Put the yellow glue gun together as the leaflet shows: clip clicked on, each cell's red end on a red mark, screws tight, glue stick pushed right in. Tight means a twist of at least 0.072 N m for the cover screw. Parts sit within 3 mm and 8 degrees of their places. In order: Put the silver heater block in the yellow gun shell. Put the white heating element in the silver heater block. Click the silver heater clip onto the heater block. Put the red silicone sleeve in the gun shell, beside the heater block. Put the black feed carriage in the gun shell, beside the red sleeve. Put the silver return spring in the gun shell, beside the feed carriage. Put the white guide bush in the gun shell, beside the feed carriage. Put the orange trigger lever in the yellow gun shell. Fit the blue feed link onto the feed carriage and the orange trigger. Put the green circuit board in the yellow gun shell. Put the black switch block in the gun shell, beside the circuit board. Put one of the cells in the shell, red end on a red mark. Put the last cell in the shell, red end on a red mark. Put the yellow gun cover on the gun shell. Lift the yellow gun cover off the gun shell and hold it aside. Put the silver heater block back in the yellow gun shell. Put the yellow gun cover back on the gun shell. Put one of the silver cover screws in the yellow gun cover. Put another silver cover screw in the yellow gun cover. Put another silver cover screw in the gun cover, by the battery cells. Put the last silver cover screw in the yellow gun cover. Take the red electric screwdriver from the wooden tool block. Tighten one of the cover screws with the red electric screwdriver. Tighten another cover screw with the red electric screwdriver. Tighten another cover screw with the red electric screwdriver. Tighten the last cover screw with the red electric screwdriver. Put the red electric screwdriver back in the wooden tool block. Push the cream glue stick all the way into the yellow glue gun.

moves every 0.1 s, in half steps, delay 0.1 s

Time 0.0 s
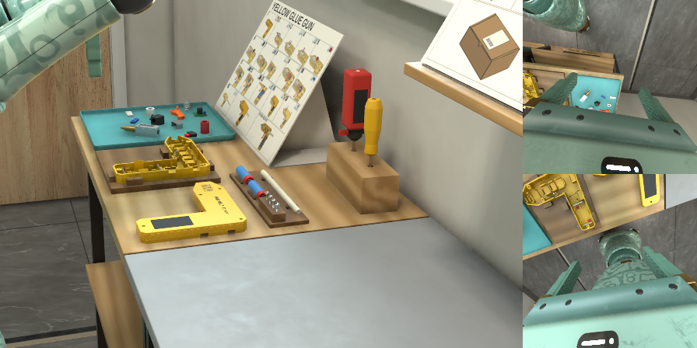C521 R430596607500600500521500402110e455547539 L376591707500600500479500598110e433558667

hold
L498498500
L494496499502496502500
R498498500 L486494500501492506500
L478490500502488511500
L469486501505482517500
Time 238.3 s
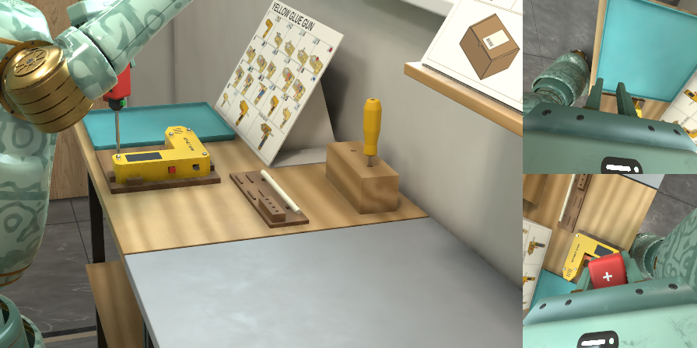C521 R439602625532592477440501420042e477547591 L416621698499600500596501529025e352582725

R498504498
hold
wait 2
R498500500
R498504500
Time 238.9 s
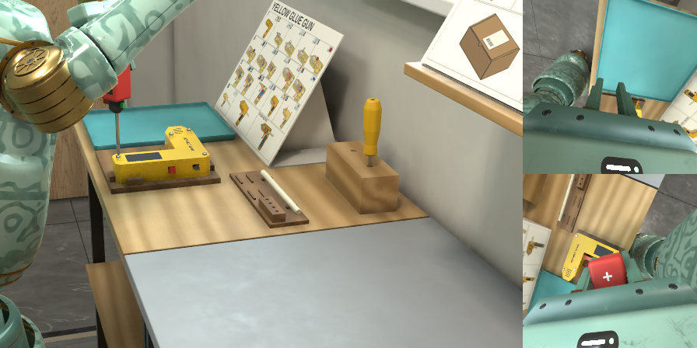C521 R439603625532592477440501420042e477548592 L416621698499600500596501529025e352582725

R500506498
R500508498
hold
R500506500
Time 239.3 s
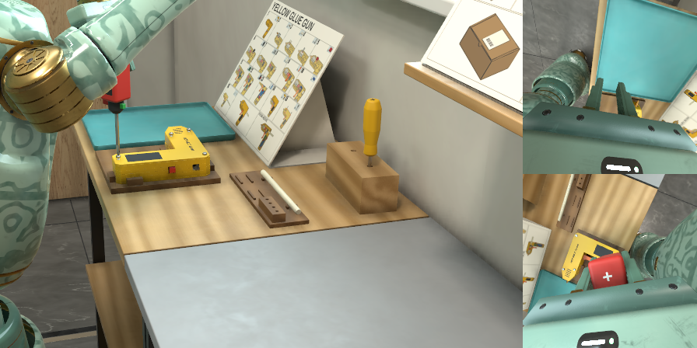C521 R438603625532592477440501420042e477548592 L416621698499600500596500529025e352582725

hold
hold
hold
hold
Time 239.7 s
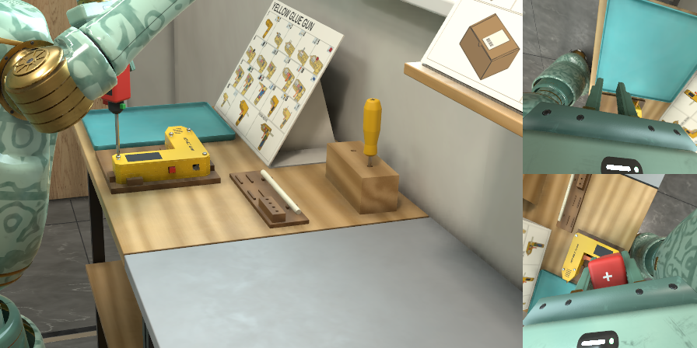C521 R438603625532592477440501420042e477548592 L416621698499600500596501529025e352582725

hold
R500506498
hold
hold
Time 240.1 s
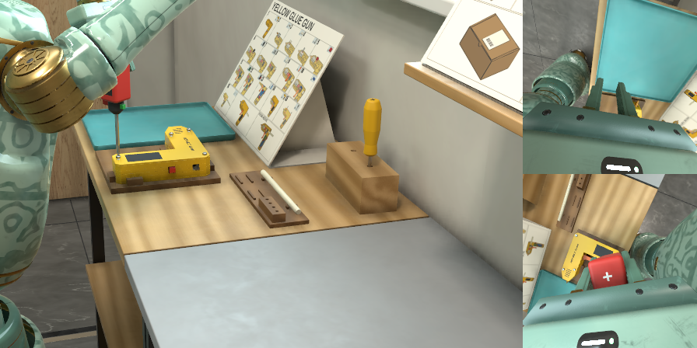C521 R438603625532592477440501420042e477548592 L416621698499600500596500529025e352582725

R500506500
hold
hold
hold
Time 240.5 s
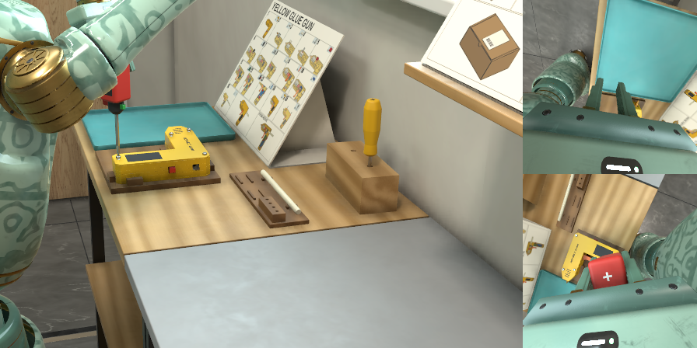C521 R438603625533592477440501420042e477548592 L416621698499600500596500529025e352582725

R500508498
hold
R502506500
R502506500
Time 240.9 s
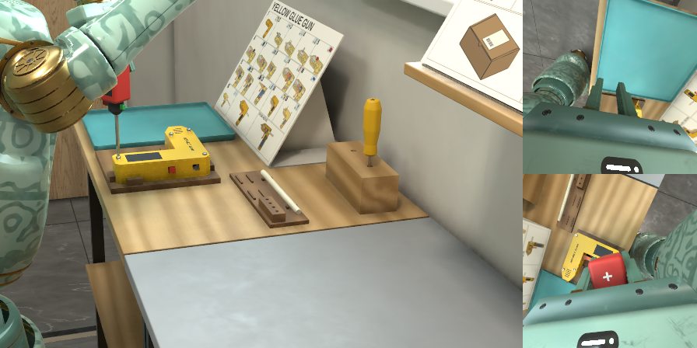C521 R438603625533592477440502420042e477548592 L416621698499600500596500529025e352582725

hold
hold
hold
R500506498
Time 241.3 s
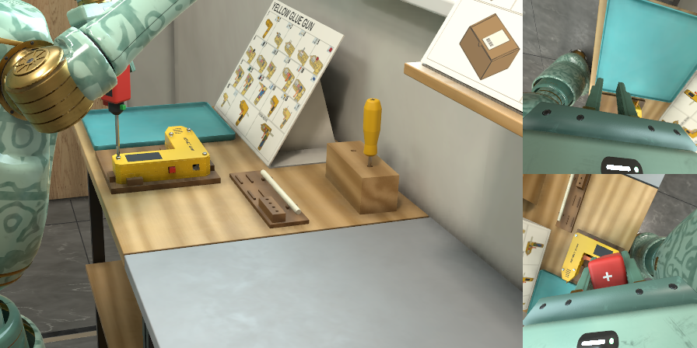C521 R438604625532592477440501420042e477548592 L416621698499600500596500529025e352582725

hold
R500506500
hold
R500508500
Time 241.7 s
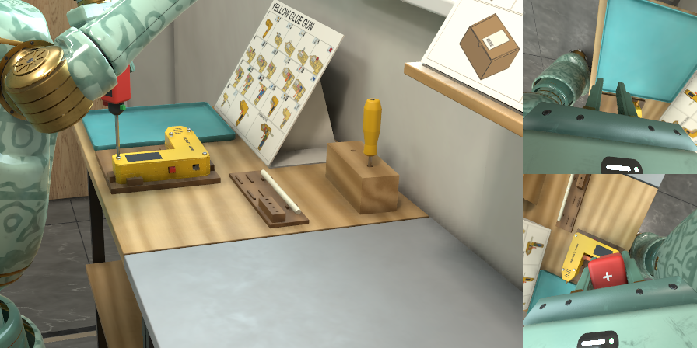C521 R438604625532592477440501420042e477548592 L416621698499600500596500529025e352582725

hold
R500506498
hold
hold
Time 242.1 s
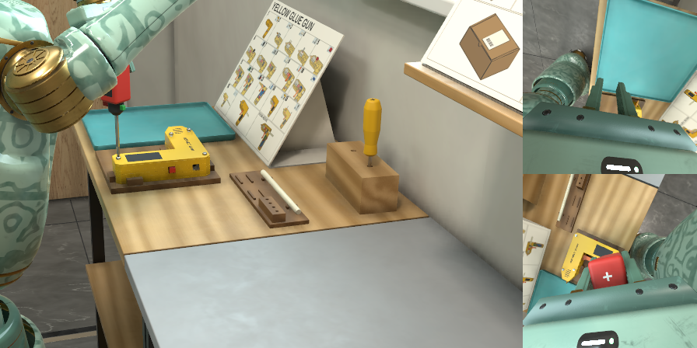C521 R438604625533592477440501420042e477548592 L416621698499600500596500529025e352582725

R500506500
hold
hold
hold
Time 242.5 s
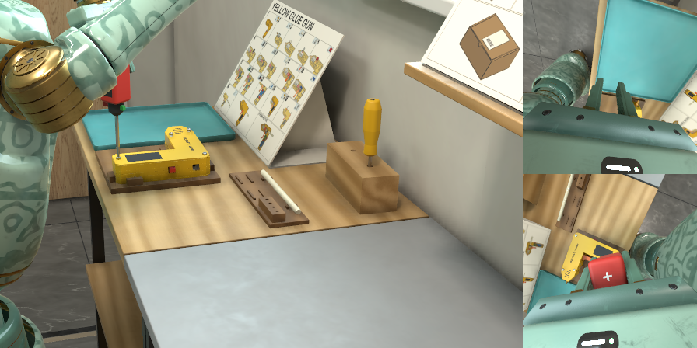C521 R438604625533592477440501420042e477548592 L416621698499600500596500529025e352582725

R500508498
hold
R502506500
R502506500
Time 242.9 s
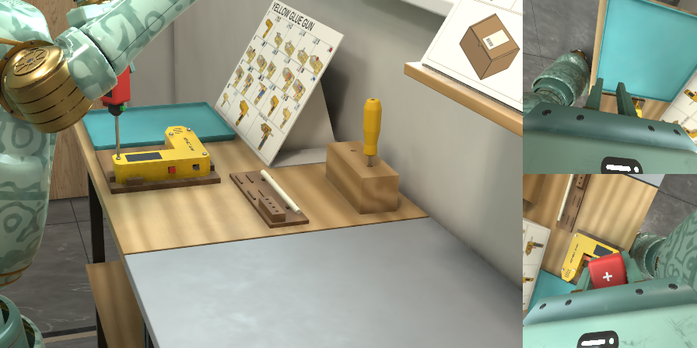C521 R438604625533592477440501420042e477548592 L416621698499600500596500529025e352582725

hold
R500506498
hold
hold
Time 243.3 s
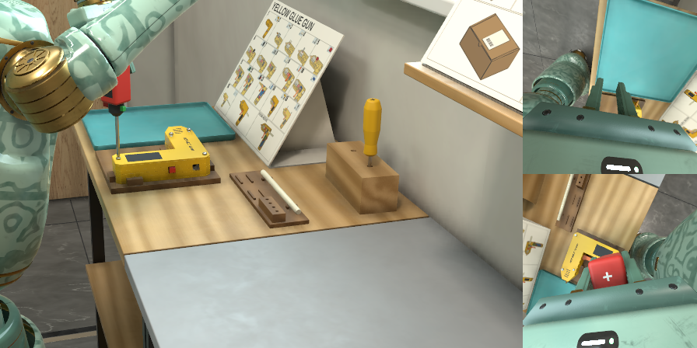C521 R439604625532592477441501420042e477549592 L416621698499600500596500529025e352582725

hold
R500506500
hold
hold
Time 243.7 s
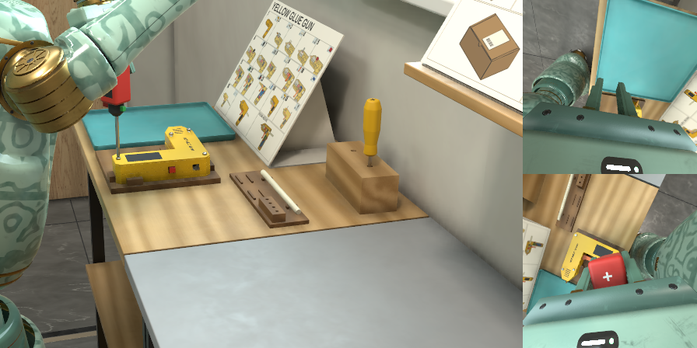C521 R438604625533592478441501419042e477548592 L416621698499600500596500529025e352582725

hold
hold
R502508498
hold
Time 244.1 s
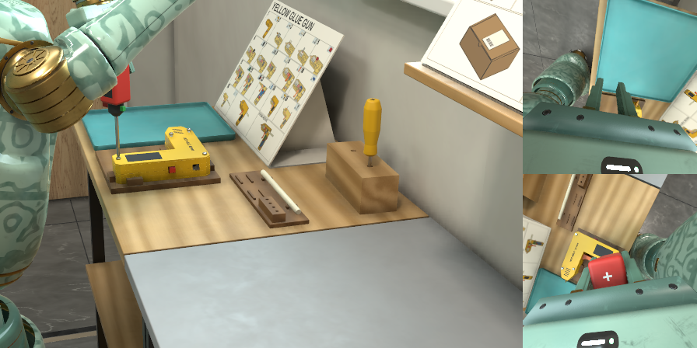C521 R438604625533592478442501418042e477548592 L416621698499600500596500529025e352582725

hold
R500506498
hold
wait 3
R502504500498494500500
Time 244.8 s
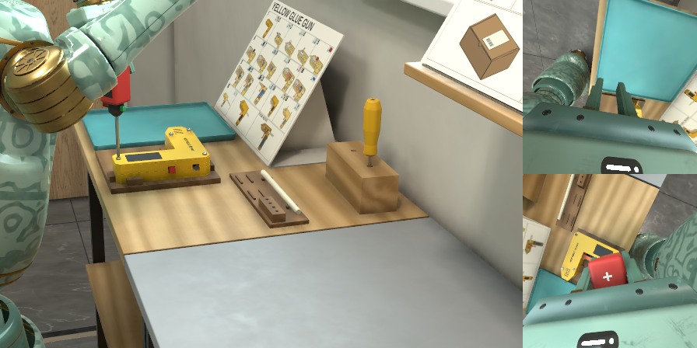C521 R438604625533592478442501419042e477548592 L416621698499600500596500529025e352582725

R502502500498484500500
R502500500500486500500
R500498498500492500500
R500494498
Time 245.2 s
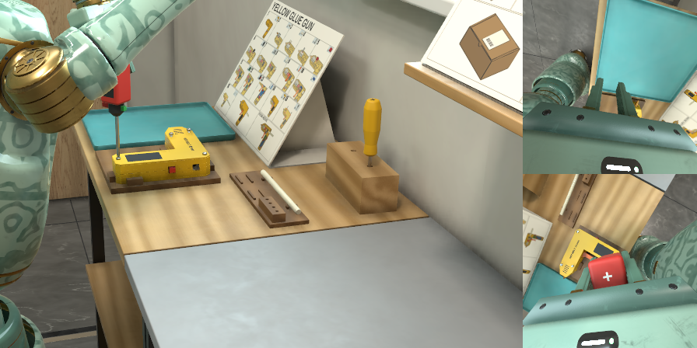C521 R439604625534592480448501415042e477548592 L416621698499600500596501529025e352582725

R500490498
R498488500
R498488500
hold
